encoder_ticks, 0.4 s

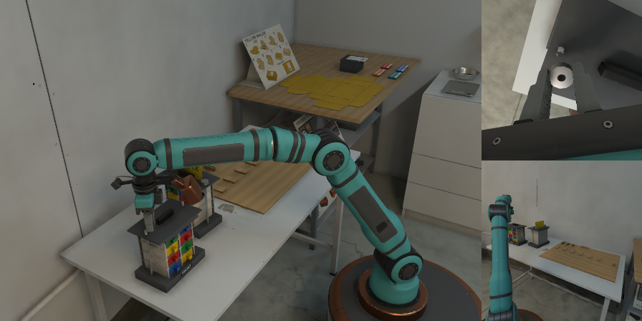R joints -26 28 59 0 92 -168, 844 382 234, 0 0 -100, 24 -97 0, 24. Base. Camera 350 1400 1045, 18 -86 -48, -98 -20 -2
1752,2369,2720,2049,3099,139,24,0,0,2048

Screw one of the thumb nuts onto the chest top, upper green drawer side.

1754,2368,2723,2049,3098,137,16,0,0,2048
